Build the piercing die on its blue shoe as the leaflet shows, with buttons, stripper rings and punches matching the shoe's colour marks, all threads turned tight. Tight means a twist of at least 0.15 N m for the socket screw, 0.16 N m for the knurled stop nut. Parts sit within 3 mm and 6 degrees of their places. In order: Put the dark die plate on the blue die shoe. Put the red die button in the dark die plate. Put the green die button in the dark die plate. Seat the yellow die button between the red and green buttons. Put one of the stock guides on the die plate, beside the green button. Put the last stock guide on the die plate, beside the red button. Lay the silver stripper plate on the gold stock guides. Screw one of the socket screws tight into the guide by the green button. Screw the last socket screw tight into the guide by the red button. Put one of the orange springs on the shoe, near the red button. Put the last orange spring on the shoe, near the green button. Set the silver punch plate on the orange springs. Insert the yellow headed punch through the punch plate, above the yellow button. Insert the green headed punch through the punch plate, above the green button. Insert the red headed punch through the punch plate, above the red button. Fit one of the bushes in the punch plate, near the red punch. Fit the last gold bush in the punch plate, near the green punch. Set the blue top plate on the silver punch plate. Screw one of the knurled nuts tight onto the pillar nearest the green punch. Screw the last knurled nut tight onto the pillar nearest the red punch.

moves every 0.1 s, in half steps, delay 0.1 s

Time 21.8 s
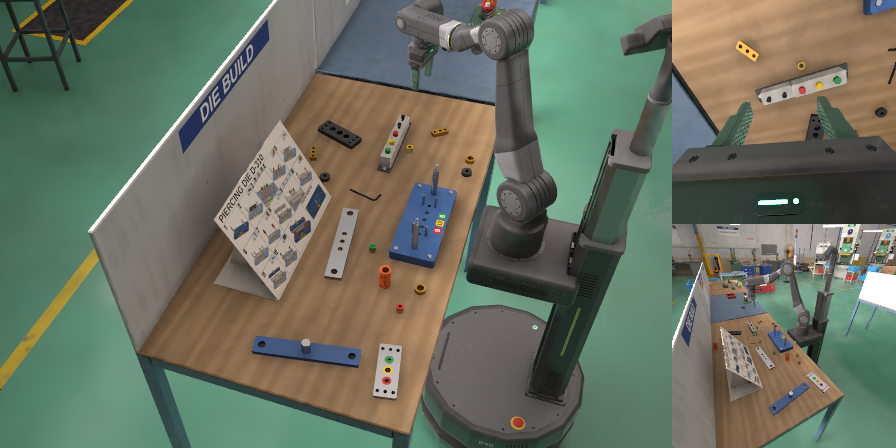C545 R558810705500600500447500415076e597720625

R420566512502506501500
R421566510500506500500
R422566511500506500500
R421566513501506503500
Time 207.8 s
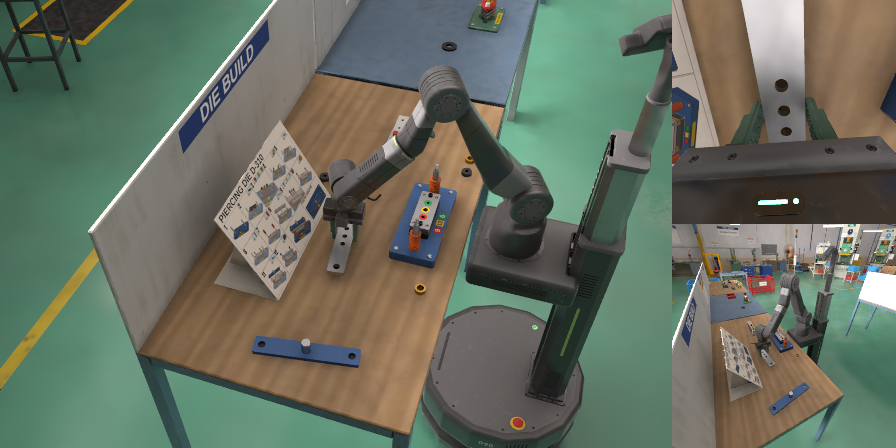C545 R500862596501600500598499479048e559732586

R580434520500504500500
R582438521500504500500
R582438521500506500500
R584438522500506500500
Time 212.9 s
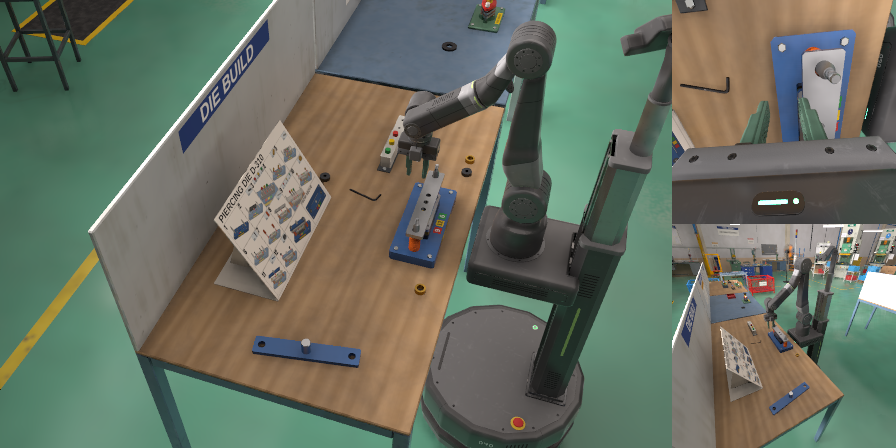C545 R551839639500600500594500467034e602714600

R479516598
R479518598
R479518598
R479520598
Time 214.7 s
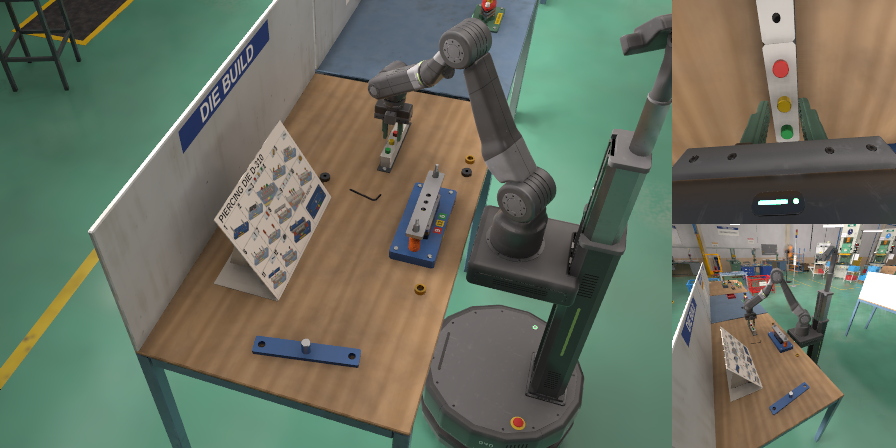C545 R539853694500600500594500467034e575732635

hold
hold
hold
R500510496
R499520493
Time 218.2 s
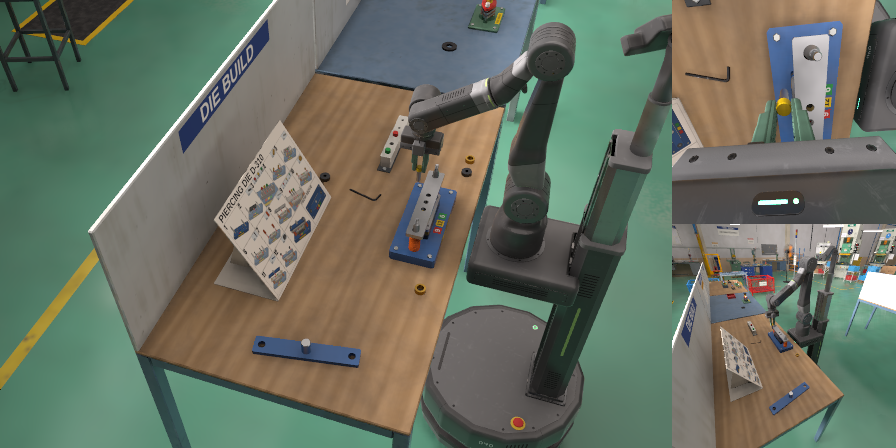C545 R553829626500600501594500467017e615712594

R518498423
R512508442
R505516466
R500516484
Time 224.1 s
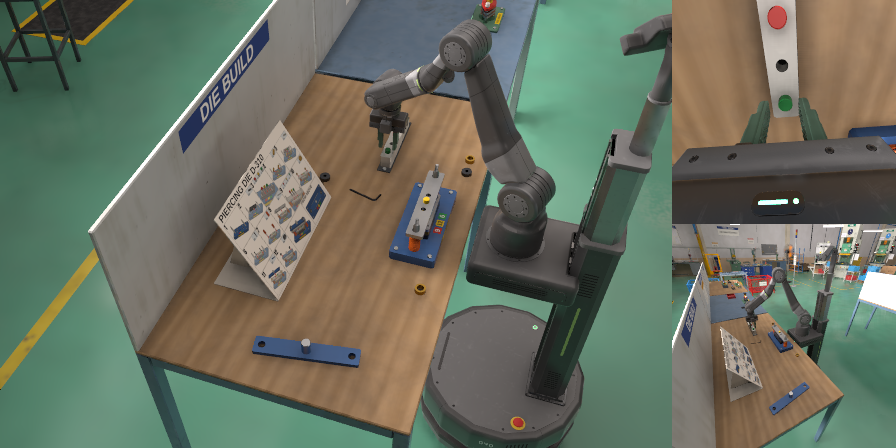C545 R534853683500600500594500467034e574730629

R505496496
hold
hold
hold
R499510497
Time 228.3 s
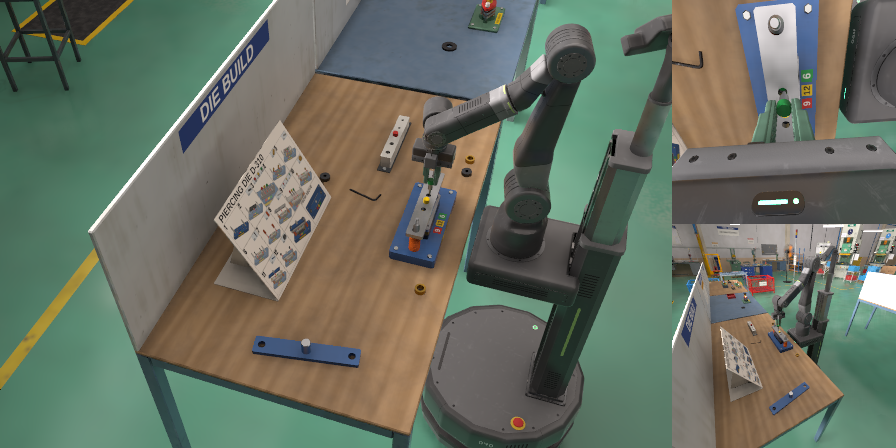C545 R560832618500600500594500467017e625712592

hold
hold
R497502501
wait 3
R500500500
R498504499
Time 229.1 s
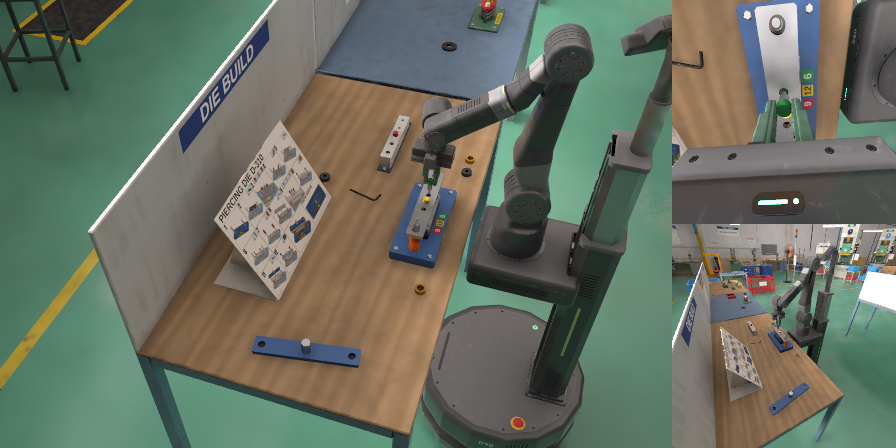C545 R560832618500600500594500467017e624712592

R498508499
R500512500
R500518500
R500522500
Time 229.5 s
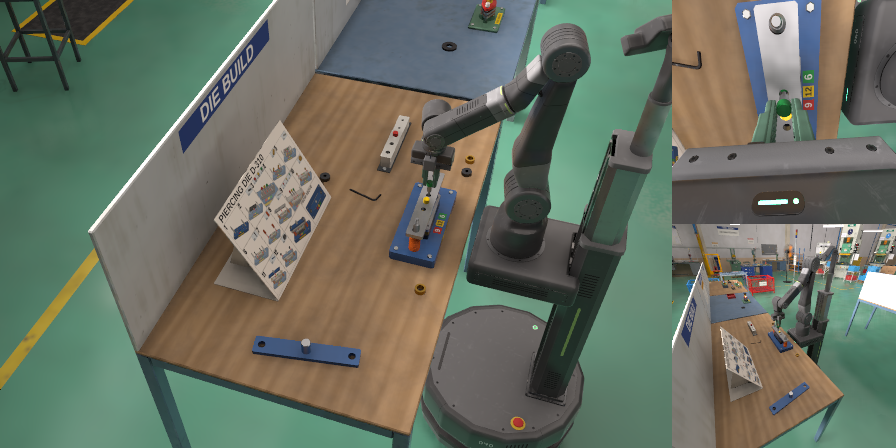C545 R559835618500600500594500467017e621712592

R500524500
R500526500
R500524500
R500520500
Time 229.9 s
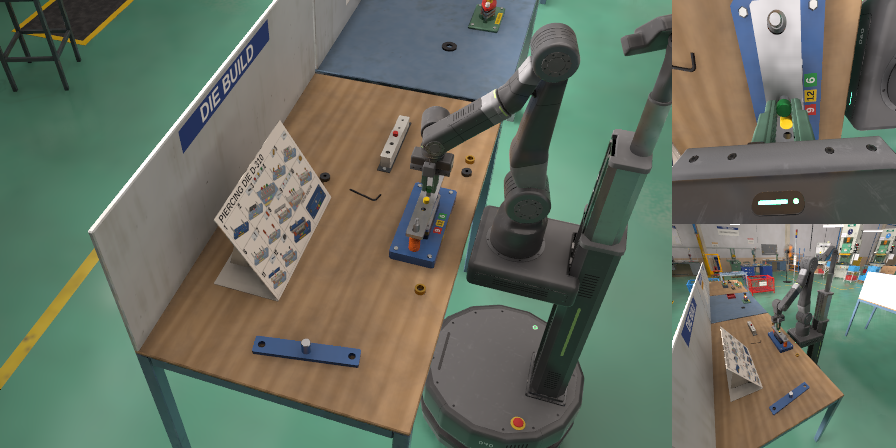C545 R559840618500600500594500467017e617712593

R500516500
R500512500
hold
hold
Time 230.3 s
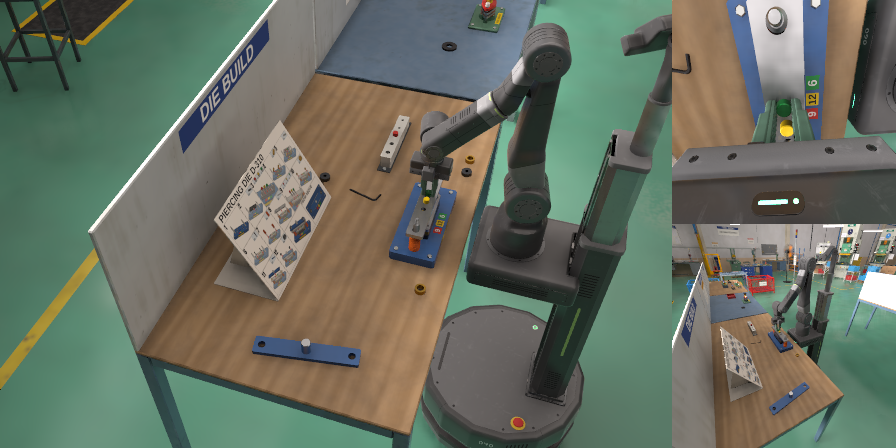C545 R559843618500600500594500467017e612713593

hold
R500500500500500500513
hold
hold
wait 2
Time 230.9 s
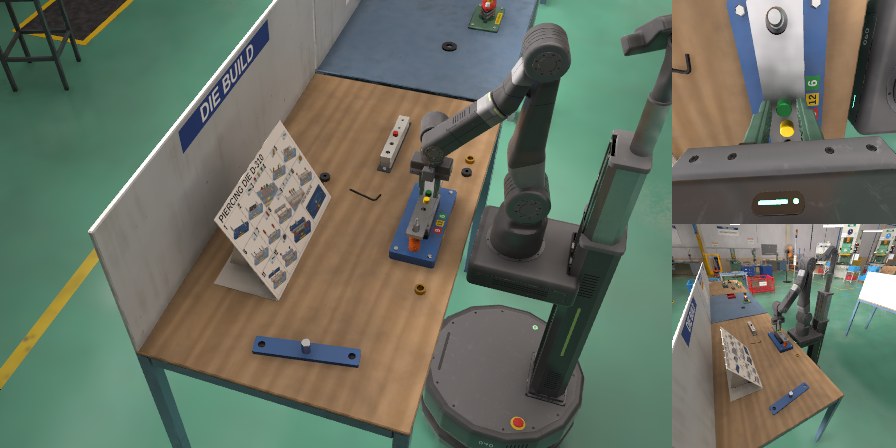C545 R559843618500600500594500467030e612713593

hold
R502488501
R502466501
R497452517500500500504
R491448548
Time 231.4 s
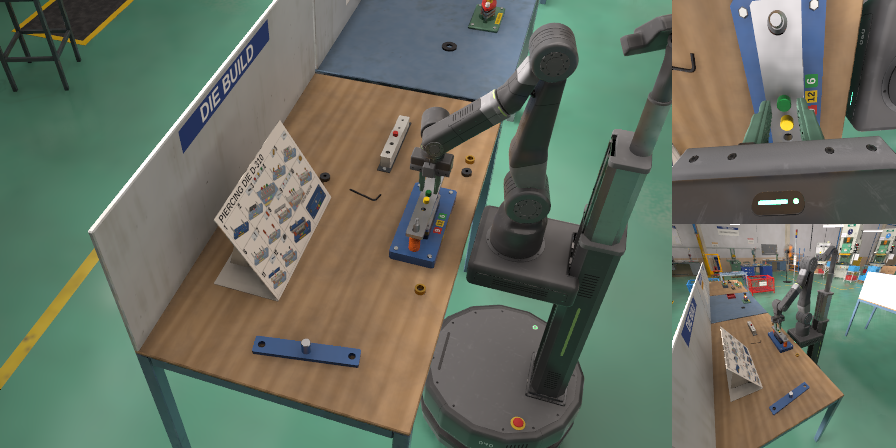C545 R559838618500600500594500467030e616712593

R484458576
R481474595
R479494603
R478512605
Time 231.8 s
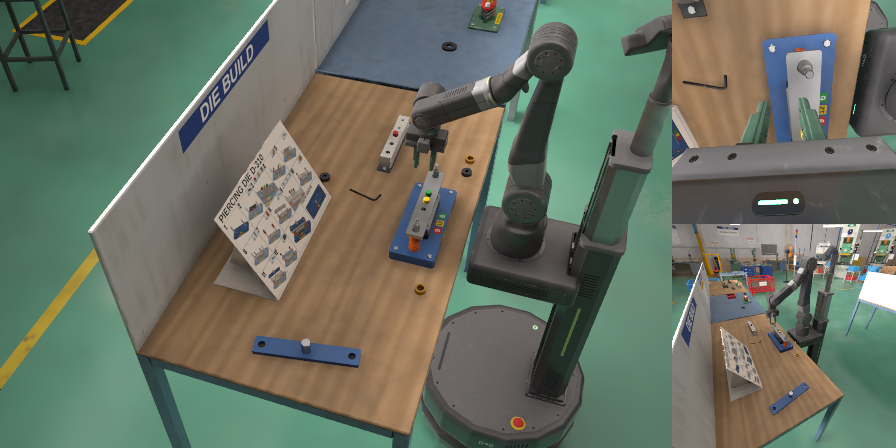C545 R555831638500600500594500467034e612713596

R478526605
R480530604
R480532604
R479532603
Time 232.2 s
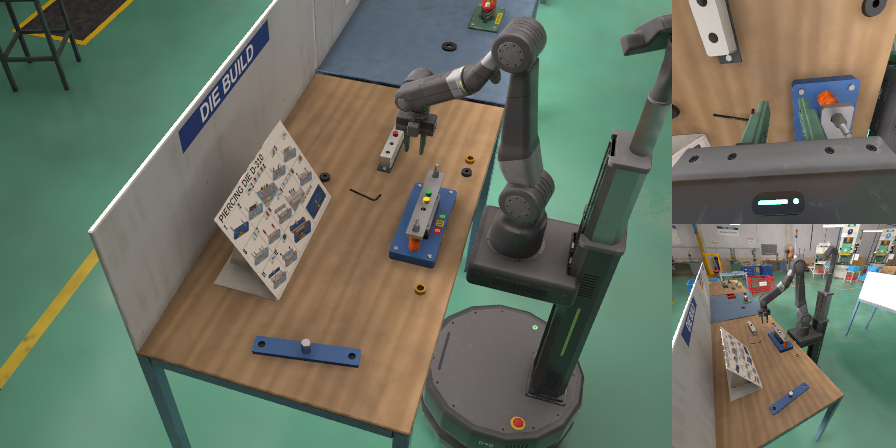C545 R551836661500600500594500467034e596716609

R479532603
R480532601
R480532601
R480530601
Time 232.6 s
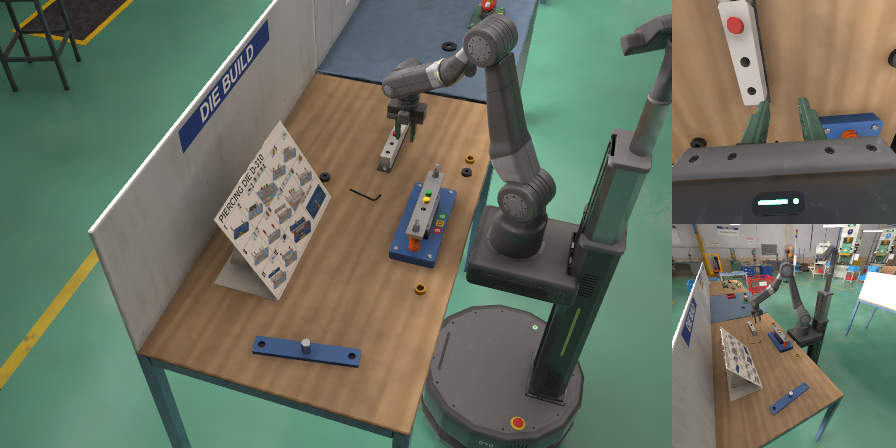C545 R546843684501600500594499467034e585724626

R482530593
R485528579
R490528559
R494528536
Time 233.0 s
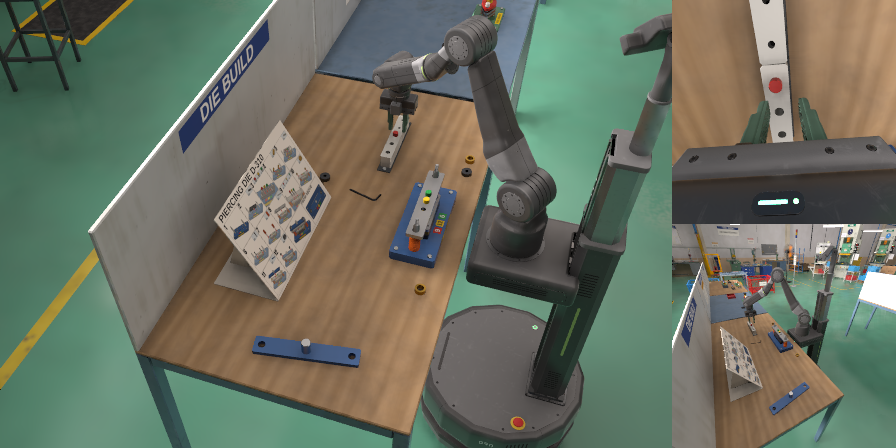C545 R543849700501600500594499467034e579731637

R497522514
hold
hold
hold
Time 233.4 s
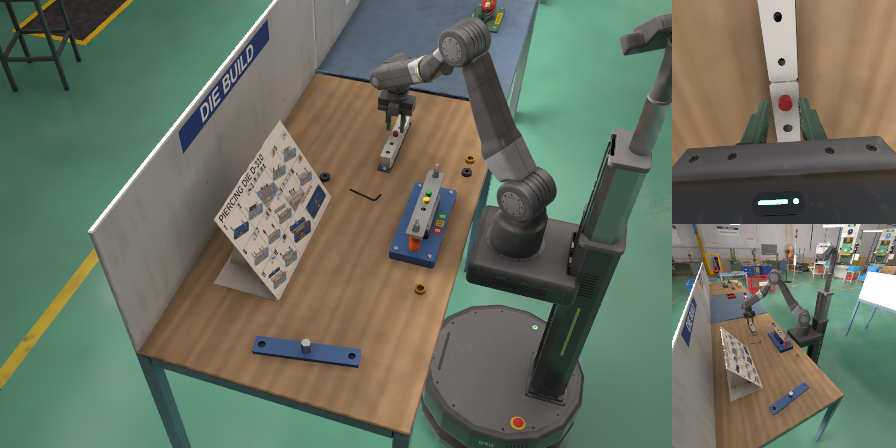C545 R542853704500600500594500467034e576735641

R501498498
hold
hold
R503496495
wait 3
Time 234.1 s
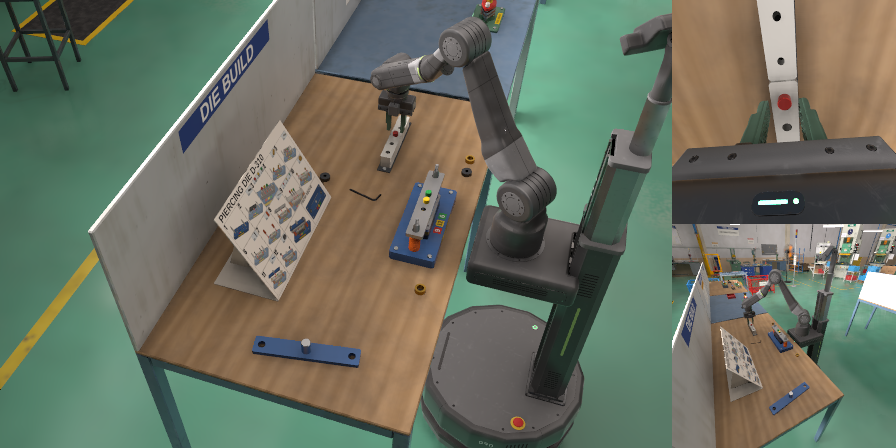C545 R542853704500600500594500467034e576734641

R501510498
R502522497
R502522497
R501512498
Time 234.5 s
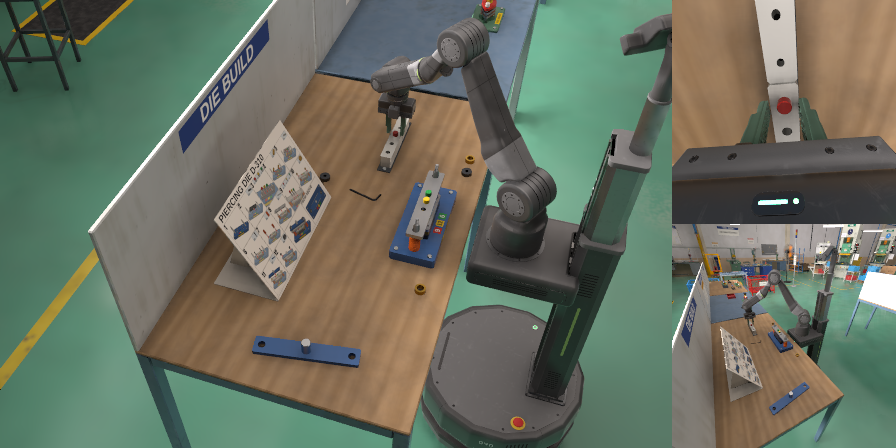C545 R542856703500600500594500467034e575736642

hold
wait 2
R502498497500500500466
hold
hold
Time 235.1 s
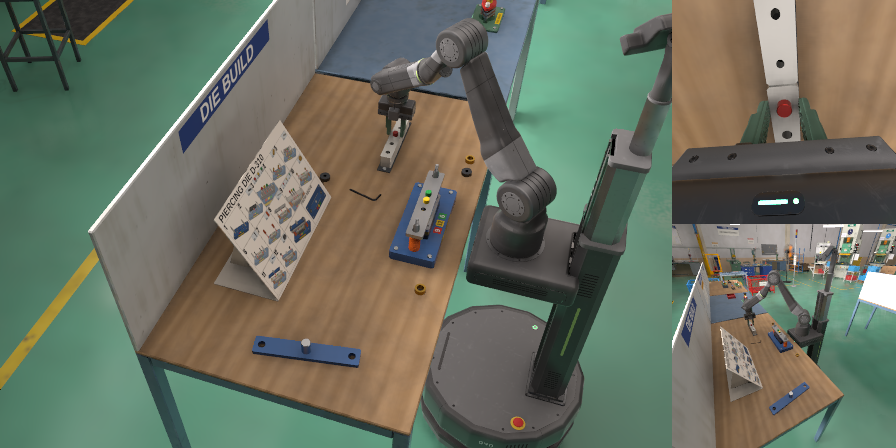C545 R542857703500600500594500467034e575736643

hold
hold
hold
R501488498
R501468498
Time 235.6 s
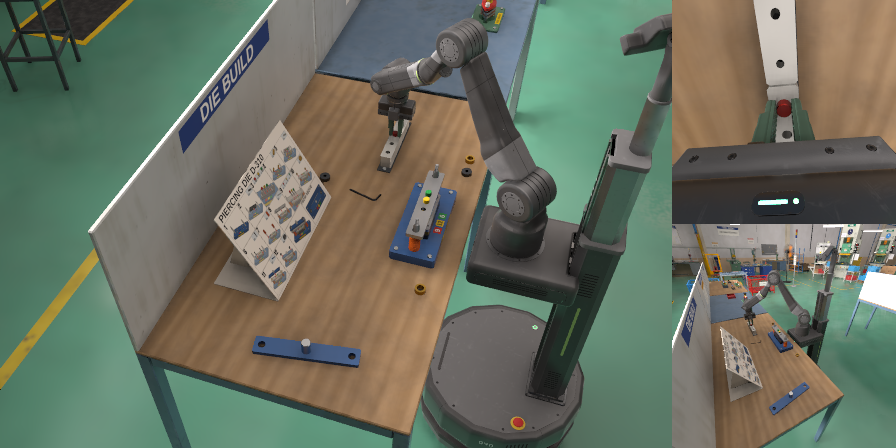C545 R542857703500600500594500467017e575736643

R501446498
R501430498
R502430480
R507442451
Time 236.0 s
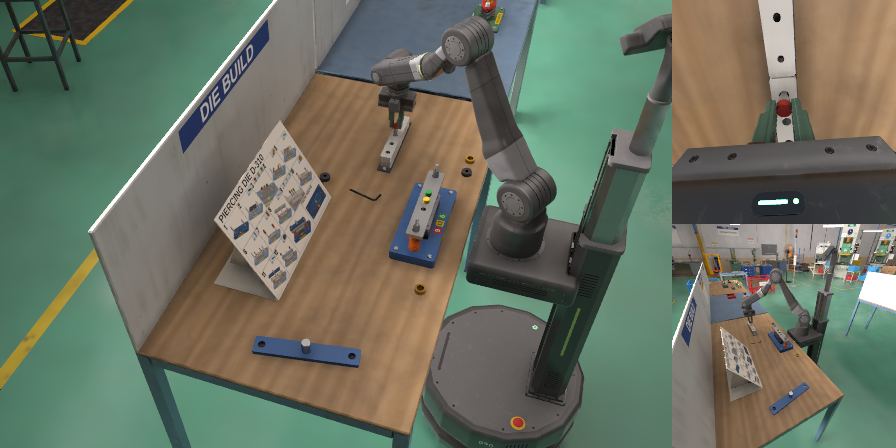C545 R542845703500600500594500467017e580731637

R510458425
R512472410
R513482404
R513484399
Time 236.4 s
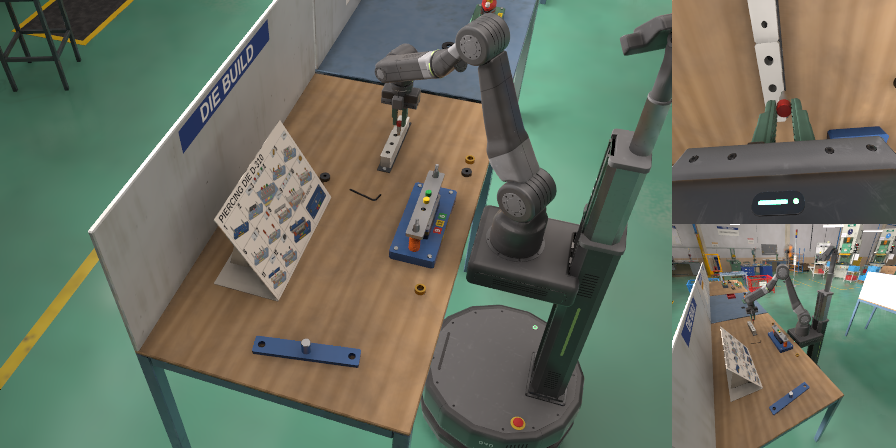C545 R544838689500600501594500467017e585724627

R513484399
R514484402
R514484402
R512482401
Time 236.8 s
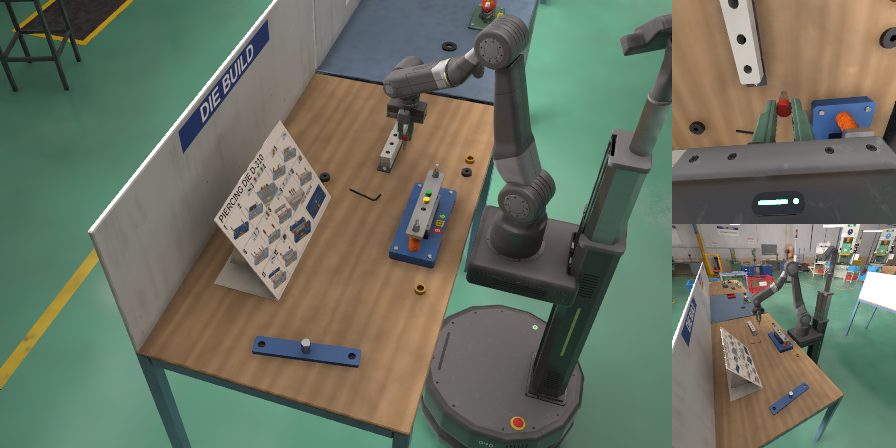C545 R547834668500600501594500467017e593718613

R512482401
R514484402
R513484404
R513484404
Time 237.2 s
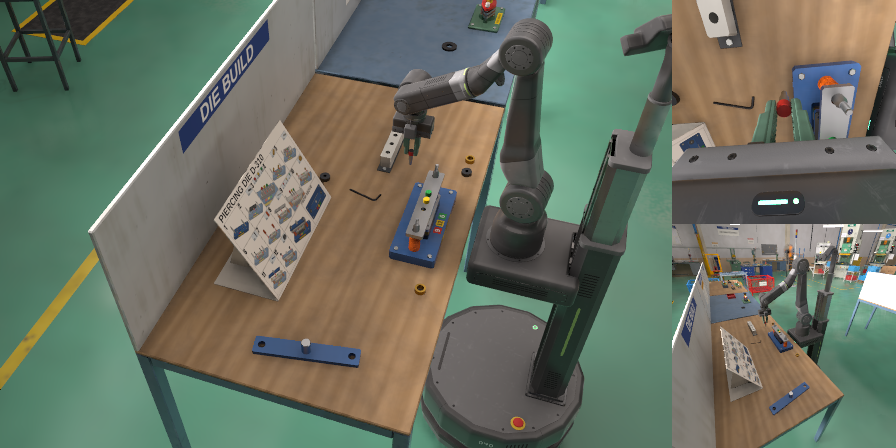C545 R550831644500600501594500467017e607713598

R511484403
R512484401
R512486401
R511490403
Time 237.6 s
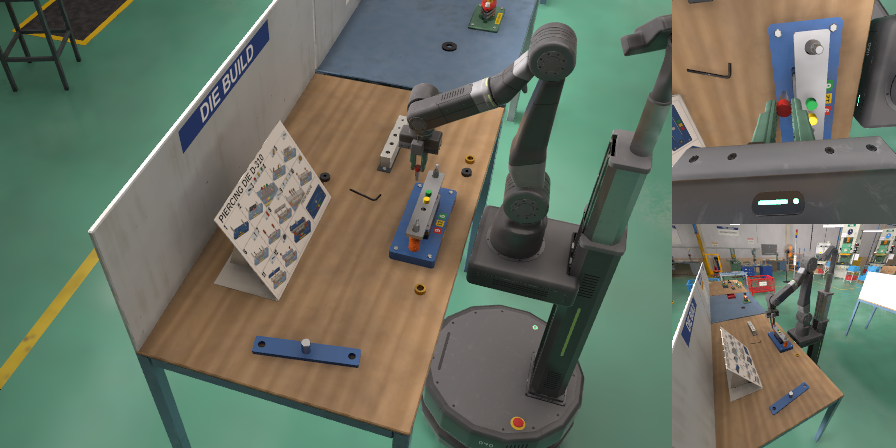C545 R552827623500600501594500467017e621712592

R511500412
R508512429
R504520452
R501524478
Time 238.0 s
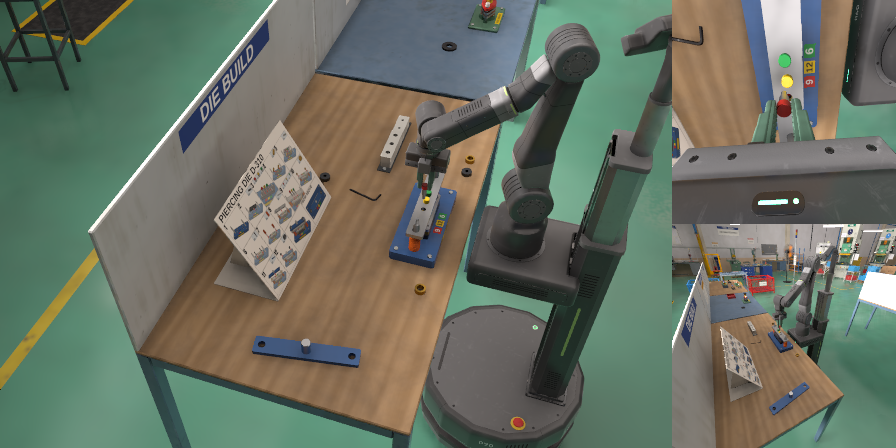C545 R555828607500600501594500467017e626712592

R498520495
R498510499
hold
hold
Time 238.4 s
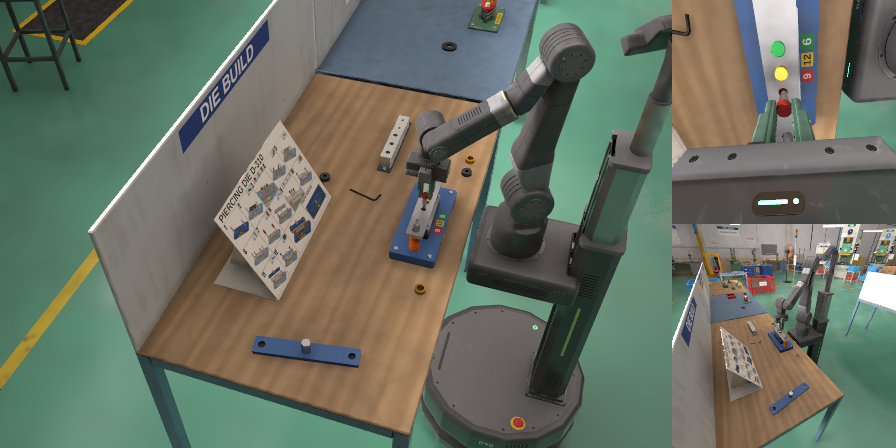C545 R555832603500600500594500467017e623712593

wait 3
R499500502
hold
R499500502
hold
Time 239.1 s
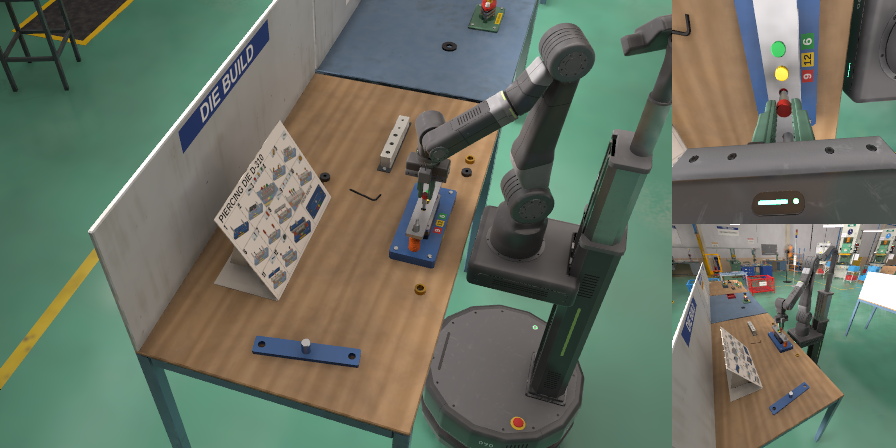C545 R555832604500600500594500467017e623712592

hold
R501502498
R501506498
R503510499
R502512501
R500518500
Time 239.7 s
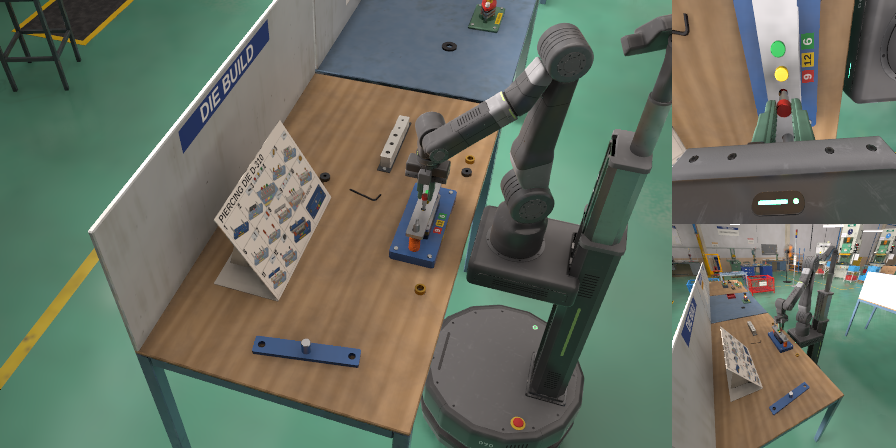C545 R555833604500600500594500467017e622712592

R500522500
R500524500
R500526500
R502526501
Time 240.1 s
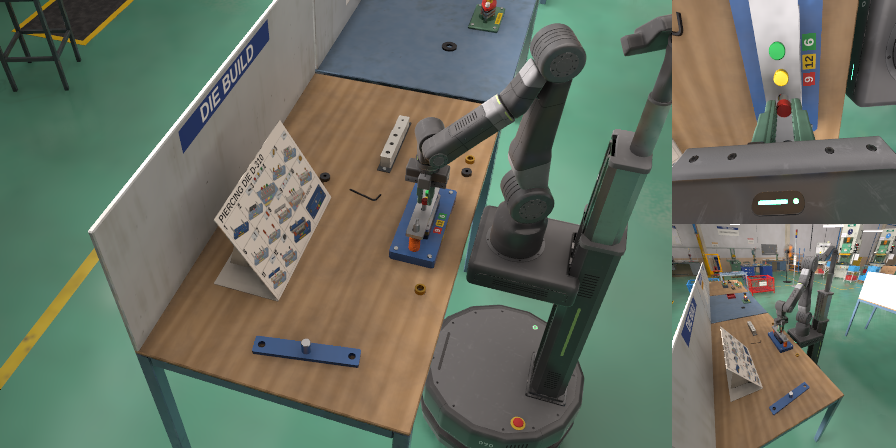C545 R555838604500600500594500467017e617712592

R502520501
R502516501
R502512501
hold
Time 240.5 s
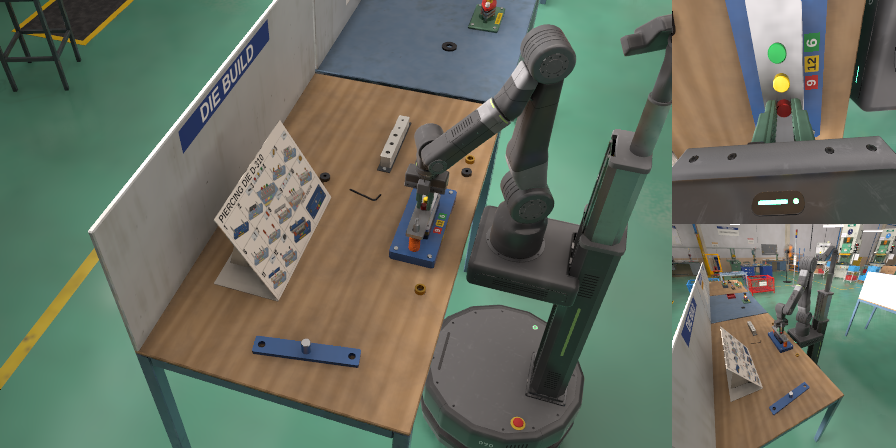C545 R555843604500600500594500467017e612713592

R502502501
hold
hold
R502502501500500500513
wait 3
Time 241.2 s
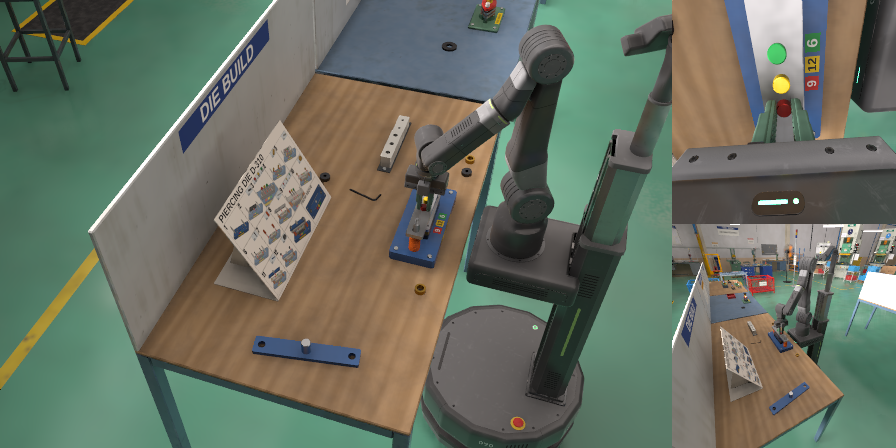C545 R555843604500600500594500467022e612713592

hold
hold
R500486500
R500464500
R499450486500500500518
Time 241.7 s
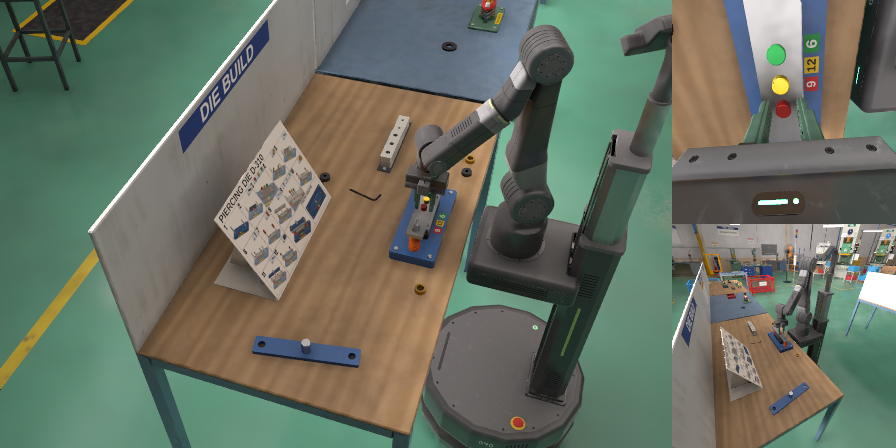C545 R555841604500600500594500467030e615712592

R496450459
R492458433
R489470418
R488484411
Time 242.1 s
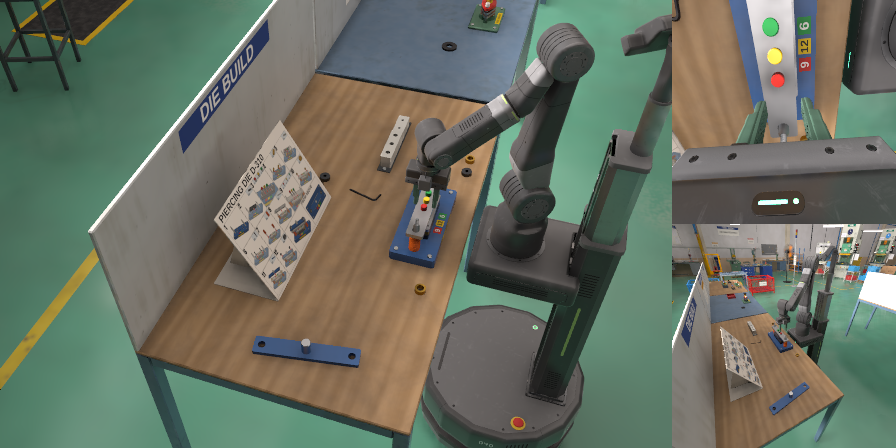C545 R554832595500600501594500467048e623712593

R489500409
R491522414
R491550426
R490568437
